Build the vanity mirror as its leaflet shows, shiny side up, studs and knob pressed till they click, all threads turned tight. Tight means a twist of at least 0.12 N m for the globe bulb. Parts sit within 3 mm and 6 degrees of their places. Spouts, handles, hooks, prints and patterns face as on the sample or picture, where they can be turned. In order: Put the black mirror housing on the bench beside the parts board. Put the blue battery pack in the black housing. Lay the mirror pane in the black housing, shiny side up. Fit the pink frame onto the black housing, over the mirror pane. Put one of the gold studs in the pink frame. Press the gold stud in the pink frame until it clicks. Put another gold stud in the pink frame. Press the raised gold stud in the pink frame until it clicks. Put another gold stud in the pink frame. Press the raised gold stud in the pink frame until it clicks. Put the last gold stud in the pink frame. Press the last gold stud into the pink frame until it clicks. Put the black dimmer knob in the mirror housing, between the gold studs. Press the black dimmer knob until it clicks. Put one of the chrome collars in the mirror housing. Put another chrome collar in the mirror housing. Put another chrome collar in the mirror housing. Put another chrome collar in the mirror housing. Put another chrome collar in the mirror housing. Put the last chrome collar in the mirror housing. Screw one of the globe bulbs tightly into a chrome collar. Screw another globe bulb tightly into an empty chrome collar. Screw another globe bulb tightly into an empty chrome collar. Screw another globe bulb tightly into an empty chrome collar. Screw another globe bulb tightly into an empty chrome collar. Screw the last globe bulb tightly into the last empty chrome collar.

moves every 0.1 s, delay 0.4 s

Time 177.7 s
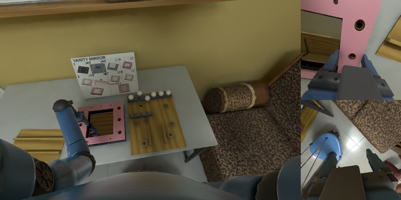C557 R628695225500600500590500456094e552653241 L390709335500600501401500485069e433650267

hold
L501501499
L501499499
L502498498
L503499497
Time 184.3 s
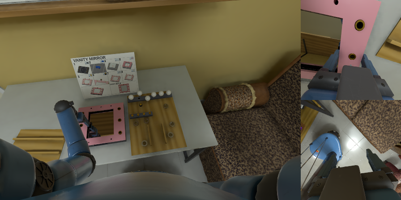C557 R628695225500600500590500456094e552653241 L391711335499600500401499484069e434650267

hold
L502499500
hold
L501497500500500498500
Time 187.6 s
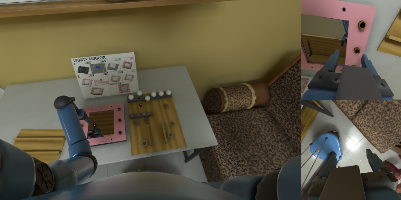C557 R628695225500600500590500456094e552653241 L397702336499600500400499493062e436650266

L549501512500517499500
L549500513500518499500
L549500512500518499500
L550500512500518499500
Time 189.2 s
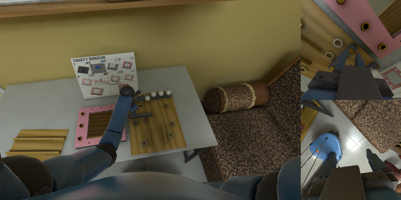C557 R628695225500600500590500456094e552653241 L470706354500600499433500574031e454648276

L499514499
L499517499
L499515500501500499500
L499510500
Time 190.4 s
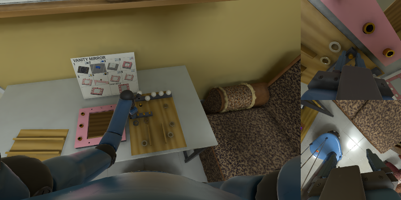C557 R628695225500600500590500456094e552653241 L469714354500600500433500574031e453648276

hold
L500499500
L500493500
L499484500
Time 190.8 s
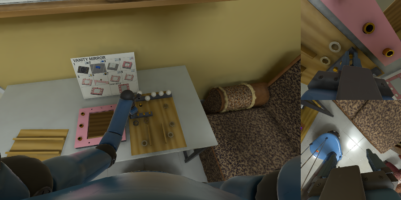C557 R628695225500600500590500456094e552653241 L469714354500600500433500574013e454648276

L495474501500501500500
L488468502500502500500
L472478504500505500500
L456492507499507500500
L448498508499508500500
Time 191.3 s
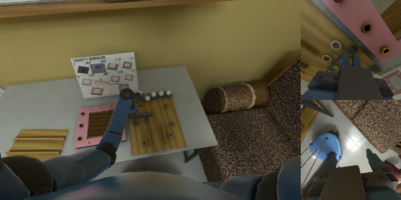C557 R628695225500600500590500456094e552653241 L468707354500600501433499574013e453648275

L447499509500508500500
L448500508500508500500
L448499508500508500500
L448499508500508501500
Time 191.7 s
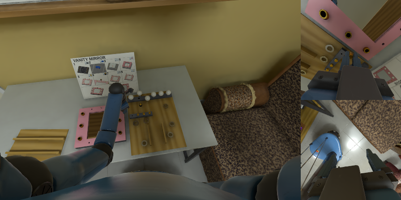C557 R628695225500600500590500456094e552653241 L454701357500600500439500579013e450648276

L448499508500508501500
L448499508501508501500
L448499508501508500500
L452500508500508500500
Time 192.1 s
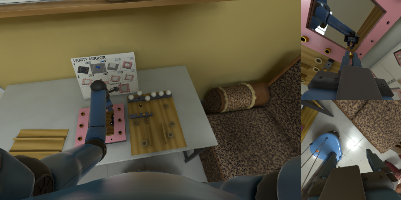C557 R628695225500600500590500456094e552653241 L428701361501600500451501587013e441646282

L458502507500507501500
L474507504500504501500
L489511501
L497508500
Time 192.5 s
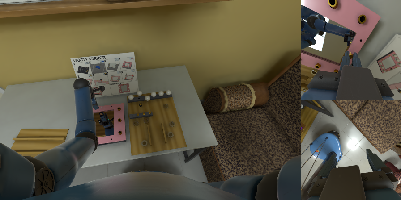C557 R628695225500600500590500456094e552653241 L406701364501600500462500593013e432641289

L500502500
hold
hold
L501503500
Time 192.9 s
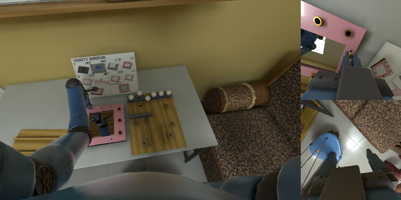C557 R628695225500600500590500456094e552653241 L398705365500600500466500594013e429639291

L501507500
L501508500
L500507500
L500506500
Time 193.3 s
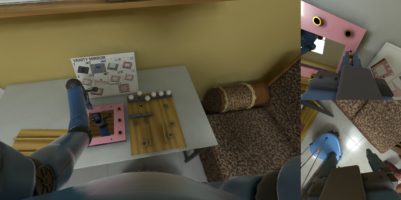C557 R628695225500600500590500456094e552653241 L398705365500600500465500594013e428639291

L500505500
L500503500
hold
hold
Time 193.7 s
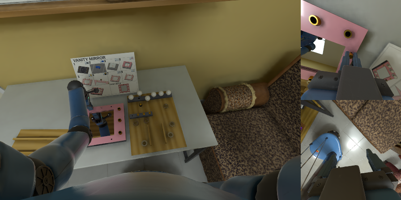C557 R628695225500600500590500456094e552653241 L398709365500600500465500594013e428638292

L500502500
L500501500
L499501500
L498502500
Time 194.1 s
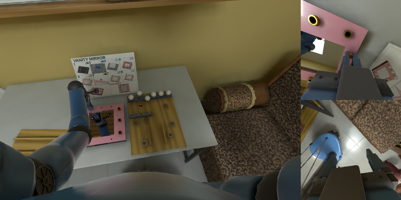C557 R628695225500600500590500456094e552653242 L398709366500600500465500594013e428638293

L499502499
L500502498
L501502499
L502502499
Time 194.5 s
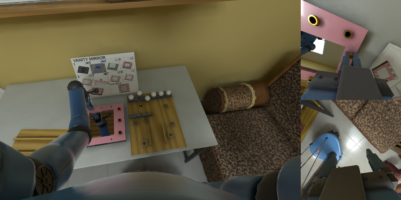C557 R628695225500600500590500456094e552653241 L398709365500600500465500594013e428638292

L503502500
L502502501
L500502502
L499503502
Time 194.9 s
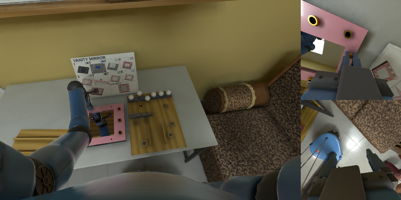C557 R628695225500600500590500456094e552653241 L398709365500600500465500594013e428639292

L498503501
L497503500
L498503500
L500503500
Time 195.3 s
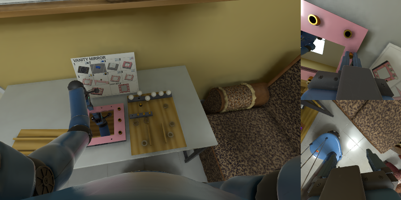C557 R628695225500600500590500456094e552654242 L398709366500600500465500594013e428638293

L501503500
hold
hold
L500502500
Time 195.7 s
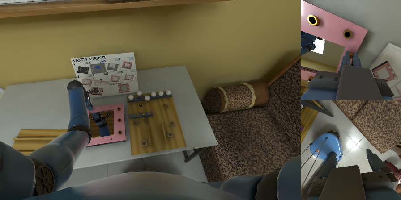C557 R628695225500600500590500456094e552653242 L398709366500600500465500594013e428638293

L500501499
L501501498
L501501497
L502502499
L503502501
L502502502
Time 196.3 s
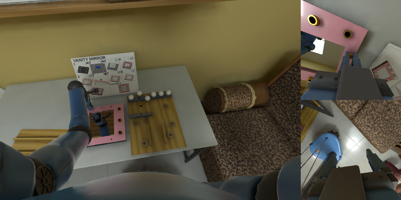C557 R628695225500600500590500456094e552653241 L398709365500600500465500594013e428639292

L500502503
L498502503
L497502501
L497502498
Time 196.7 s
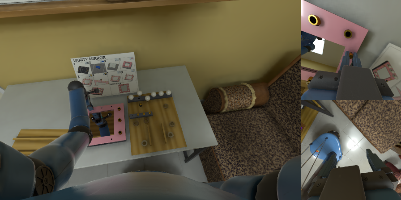C557 R628695225500600500590500456094e552653242 L399709366500600500465500594013e429639292

L498502497
L501502497
L503502497
L504502498
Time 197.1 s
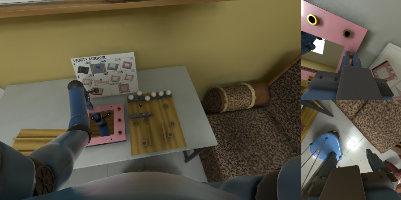C557 R628695225500600500590500456094e552653241 L398709366500600500465500594013e428638292

L504503501
L502503503
L500503503
L499503502
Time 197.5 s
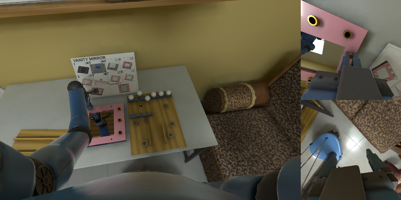C557 R628695225500600500590500456094e552653241 L398709365500600501465499594013e429639291

L499503500
hold
hold
hold
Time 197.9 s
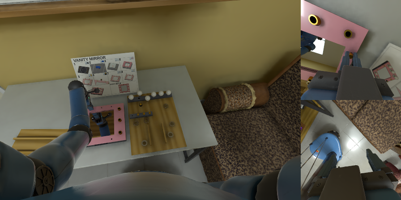C557 R628695226500600500590500456094e552654242 L399709366500600499465500594013e428638293

L500502500
L500501500
L501501502
L502501503
L500502503
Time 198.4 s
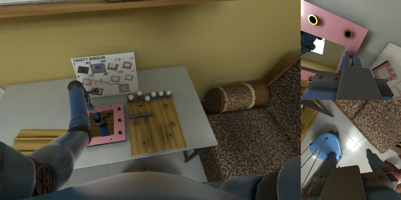C557 R628695225500600500590500456094e552653242 L398709366500600500465500594013e428638293

L497502502
L496502500
L496502498
L499502496
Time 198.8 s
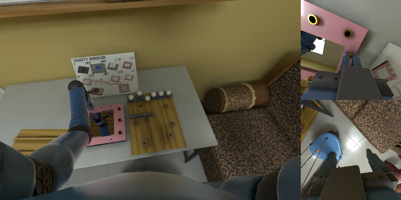C557 R628695225500600500590500456094e552653242 L399709366500600500465500594013e428638293

L502500496
L505499498
L506499499
L504500501
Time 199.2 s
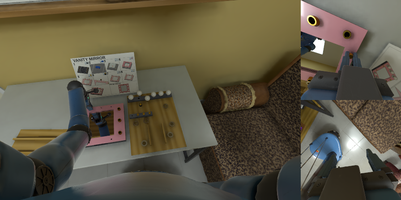C557 R628695225500600500590500456094e552653241 L398709365500600500465500594013e428638292

L502500503
L499500503
L496500502
L495500500
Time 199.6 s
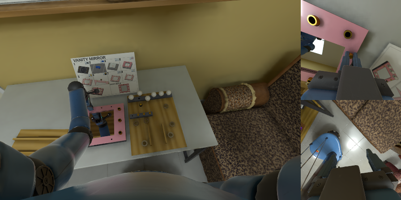C557 R628695225500600500590500456094e552653241 L399709365500600501465499594013e429639291

L496499498
L498500496
L501500496
L504500498
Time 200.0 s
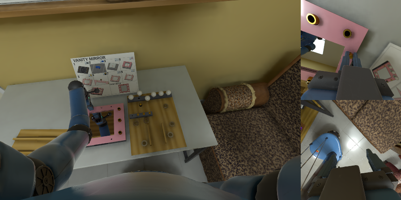C557 R628695225500600500590500456094e552653241 L398709366501600500465501594013e428638293

L505500499
L503500500
L500501500
hold
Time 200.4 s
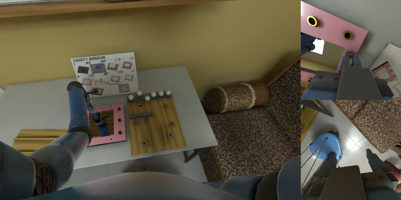C557 R628695225500600500590500456094e552653241 L398709365500600501465499594013e429639291

L500500500
hold
hold
L500500500500500500513
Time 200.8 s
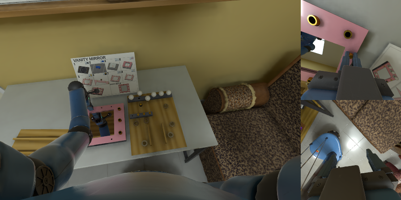C557 R628695225500600500590500456094e552653241 L399709365500600500465500594013e429639292

hold
hold
hold
hold
hold
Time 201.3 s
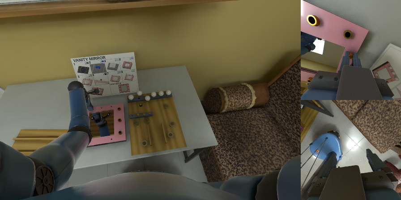C557 R628695225500600500590500456094e552653241 L399709365500600500465500594013e428638292

L500498500
L500495500
L501493500
L501493500
L500494500
hold
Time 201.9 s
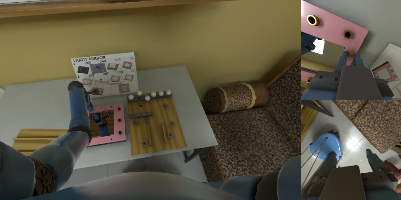C557 R628695225500600500590500456094e552653241 L398709365500600500465500594026e428638292

hold
L500500500500500500474
hold
hold
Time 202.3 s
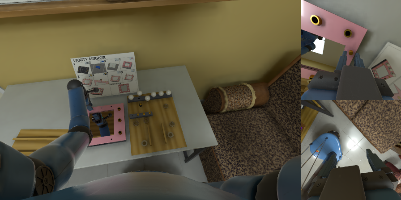C557 R628695225500600500590500456094e552653241 L399706365500600500465500594026e428639292

hold
hold
hold
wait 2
L500501500
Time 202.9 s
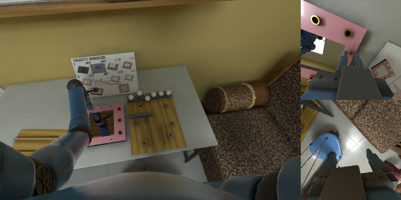C557 R628695225500600500590500456094e552653241 L399706365500600500465500594007e429639292

L500504500
L500508500
L500510500
L500510500
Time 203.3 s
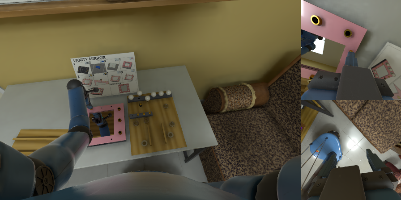C557 R628695225500600500590500456094e552653241 L399706365500600500465500594000e429639292

L500511500
L500514499
L500515499
hold
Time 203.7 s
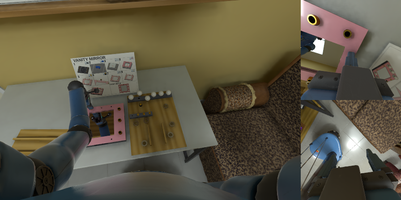C557 R628695225500600500590500456094e552654241 L398709366500600500465500594000e428638293

hold
L500518499
L500521499
hold
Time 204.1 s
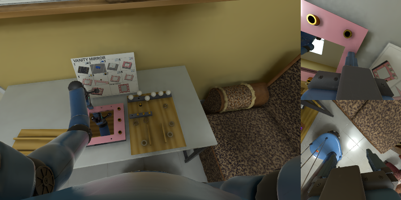C557 R628696226500600500590500456094e551654243 L398709367499600501465499594000e427638294

hold
hold
L500513499
L500506500
